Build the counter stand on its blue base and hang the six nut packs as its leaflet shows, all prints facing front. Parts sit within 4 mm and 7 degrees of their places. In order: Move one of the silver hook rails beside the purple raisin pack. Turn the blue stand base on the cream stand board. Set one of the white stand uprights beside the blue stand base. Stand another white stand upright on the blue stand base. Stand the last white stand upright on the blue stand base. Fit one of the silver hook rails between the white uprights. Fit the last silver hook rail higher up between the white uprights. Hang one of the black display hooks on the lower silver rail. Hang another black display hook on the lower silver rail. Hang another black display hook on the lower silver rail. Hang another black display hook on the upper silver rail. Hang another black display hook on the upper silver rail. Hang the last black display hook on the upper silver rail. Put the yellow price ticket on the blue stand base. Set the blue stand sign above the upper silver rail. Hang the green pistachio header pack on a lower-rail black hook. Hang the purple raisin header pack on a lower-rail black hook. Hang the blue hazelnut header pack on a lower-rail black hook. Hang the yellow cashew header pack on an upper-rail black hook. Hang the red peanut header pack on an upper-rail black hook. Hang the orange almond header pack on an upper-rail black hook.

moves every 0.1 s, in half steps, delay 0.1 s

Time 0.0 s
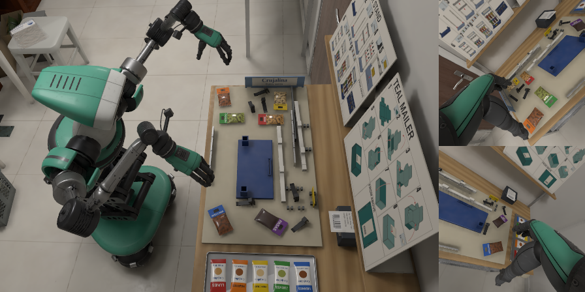C555 R464753400499600500596500470096t515488623i521606624m504606625r487607622l472604602e382747362 L478746523501600500404501529096t515512623i521394624m504394625r487393622l472396602e420756581

hold
R498494501 L498494501
R496480502e501492502 L496480502e507494497
R494464501499500498500e500480504 L494466501499500498500e508482494
R494452502e496466506 L492456501e505470496
R494450502e496460511 L494450502e504464494
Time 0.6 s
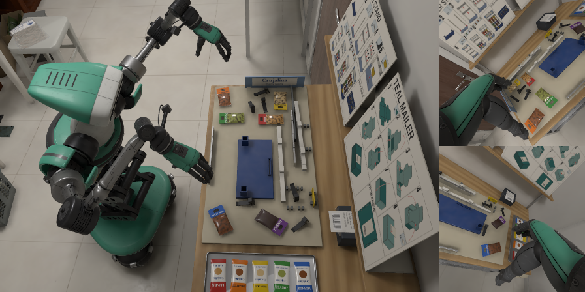C555 R463746400500600500596500470096t515488623i521606624m504606625r487607622l472604602e382743363 L477739523501600499404501529096t515512623i521394624m504394625r487393622l472396602e421753580

R498448501e494456511 L498448501e503458492
R500460500500500500500e492460508 L500458500502500499500e499462494
R502462499e492460508 L500462500e498464496
R500462500e491458508 L500460500e495462498
R498462501e492460508 L500462500e497464497
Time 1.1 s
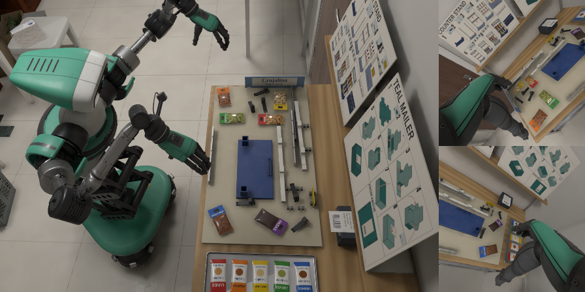C555 R462732400500600499596499471096t515488623i521606624m504606625r487607622l472604602e380730366 L477726523502600500404502530096t515512623i521394624m504394625r487393622l472396602e421741578

R500464500e492462508 L500464500e497464497
R502462499e490460507 L502464499e495464498
R502466499e492462506 L500464500e497466497
R500462500e492458508 L500462500e496462495
R500458500e491454510 L502458499e499458494
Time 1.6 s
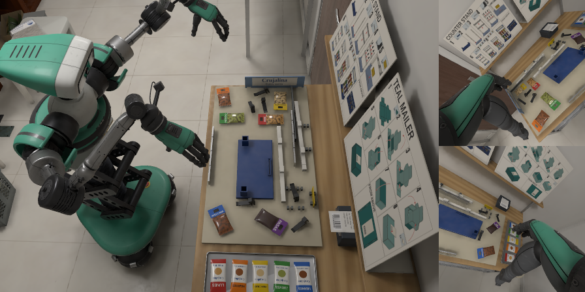C555 R463722400500600500596500471096t515488623i521606624m504606625r487607622l472604602e378719368 L477715523502600500404502529096t515512623i521394624m504394625r487393622l472396602e420731577

R502464499e493460509 L502462499e501464493
R502472499e496468506 L502470499e499474494
R504470498e496464506 L504470498e501472493
R502470499500500500500e494462507 L502472499501500502500e499470494
R502482499501500502500e495472504 L502480499e501480493
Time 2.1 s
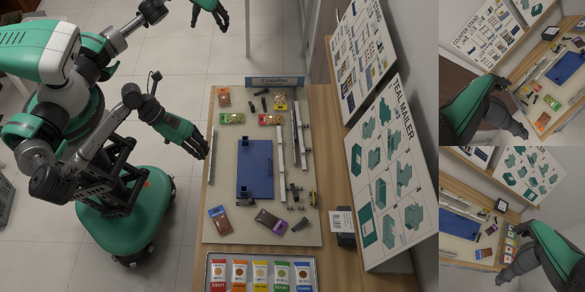C555 R463714400500600500596500470096t515488623i521606624m504606625r487607622l472604602e376708370 L478707523501600500404501530096t515512623i521394624m504394625r487393622l472396602e420723575

Re501490502 Le509500490
L504500498
hold
L500496500
hold
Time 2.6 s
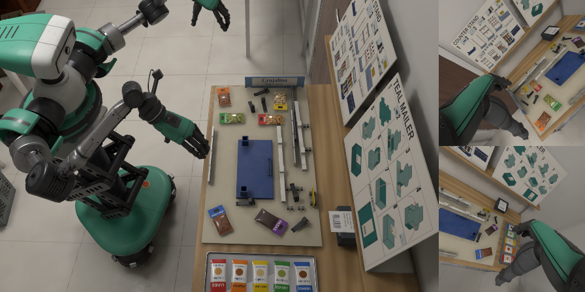C555 R464714400499600500596501470096t515488623i521606624m504606625r487607622l472604602e376707370 L479707523501600500404501529096t515512623i521394624m504394625r487393622l472396602e421723574

hold
B502497502
R500498500 B508492506
B515485511
B521478516
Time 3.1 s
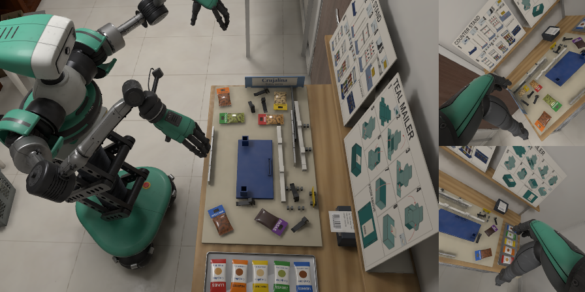C555 R466713399500600499596500472096t515488623i521606624m504606625r487607622l472604602e380707367 L479706522501600499404501528096t515512623i521394624m504394625r487393622l472396602e421723571

B526473520
B531468524
B535465527
B536463528
B537463528
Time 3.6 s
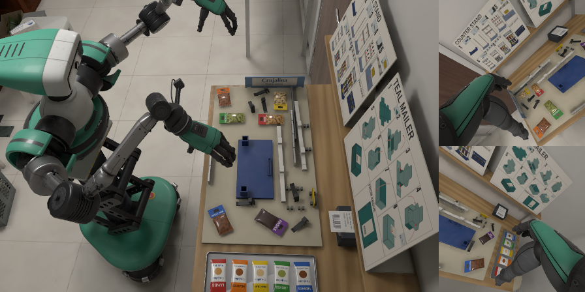C555 R488713388500600500598500482096t515488623i521606624m504606625r487607622l472604602e402707350 L488707511501600500402501518096t515512623i521394624m504394625r487393622l472396602e424723557

B537463528
B535465527
B532468525
B528472522
B523476518
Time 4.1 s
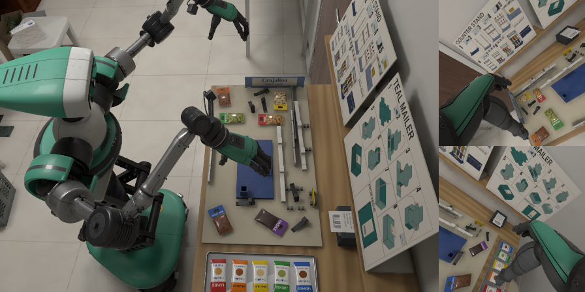C555 R509714380499600500600501492096t515488623i521606624m504606625r487607622l472604602e427707334 L497707503501600500400501508096t515512623i521394624m504394625r487393622l472396602e429723542

B517482513
B511489508
hold
hold
hold
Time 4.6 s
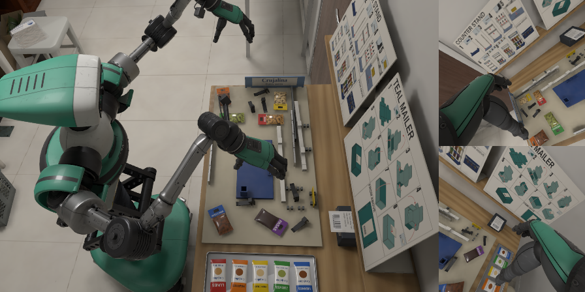C555 R513714379499600500600501494096t515488623i521606624m504606625r487607622l472604602e435707330 L499707502501600500400501506096t515512623i521394624m504394625r487393622l472396602e431723538

hold
hold
hold
hold
hold
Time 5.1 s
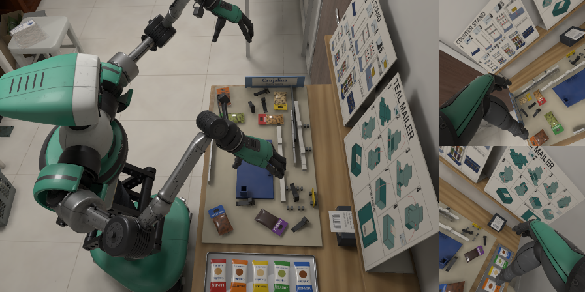C555 R513714379499600500600501494096t515488623i521606624m504606625r487607622l472604602e435707330 L499707502501600500400501506096t515512623i521394624m504394625r487393622l472396602e431723538

hold
Lt500501500i500498500
Lt500507497i500492496m500495498r500498499
Lt498514492i500486492m500487492r500491495l500495497
Lt500520488i500480487m500484489r500488492l499491494
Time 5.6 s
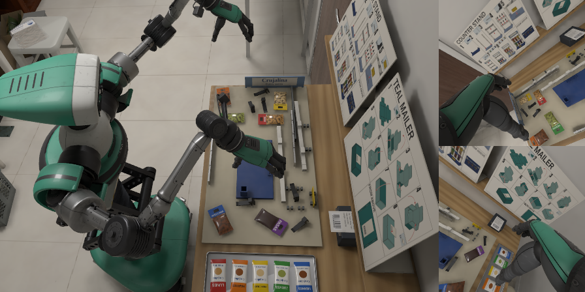C555 R513713379500600500600500494096t515488623i521606624m504606625r487607622l472604602e435707330 L498707502501600500400501506096t515518620i521390622m504389623r487390620l472395602e431723538

Lt500517487i500481485m500485488r500480486l498484486
Lt500511490i500489490r500485489l498484484
Lt500505494i500494493m500492493r500491492
Lm500495496r500496496
Ll499497496
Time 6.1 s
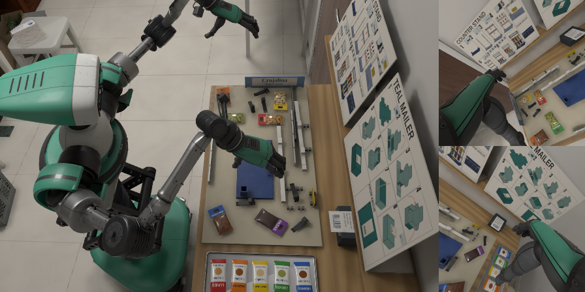C555 R513713379500600500600500494096t515488623i521606624m504606625r487607622l472604602e435707330 L498706502501600500400501506096t515536606i521371607m504371609r487371606l470378587e431723538

Ll499497496
Ri501500500r500492501l500499501
Ri502500500m501500500r500462496l502480507
Rm502500500r502437471l505448498
Ri502500500m502500500r502447450l507438471
Rr502474451l505459452
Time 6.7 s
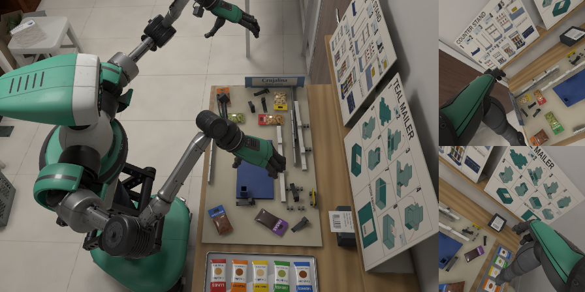C555 R513713379500600500600500494096t515488623i523605624m505606625r488553606l475566607e435707330 L498706502501600500400501506096t515536606i521370607m504370608r487369605l470378587e431723538

Rr501495473l502486462
Rl500500482
hold
R495506509t500505501i500492501m500494500r500500498
R486518523502500504500t500511501i500486501m500489500
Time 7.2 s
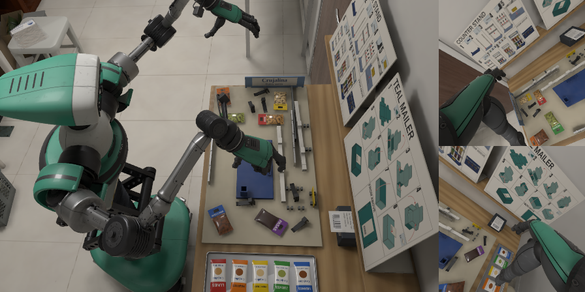C555 R512714380500600500600500494096t515489623i524603625m506605625r490540567l478539560e435707330 L498706502501600500400501506096t515536606i521370607m504370608r487369605l470378587e431723538

R478528534502500506500t500511501i500486500m500488500
R474534542502500506500t500512500i500489500m500488500
R472538545502500506500t500512500i500488500m500488500
R469542548502500506500t500513500i500487500m500488500
R468548553502500506500t500513500i500488500m500488500
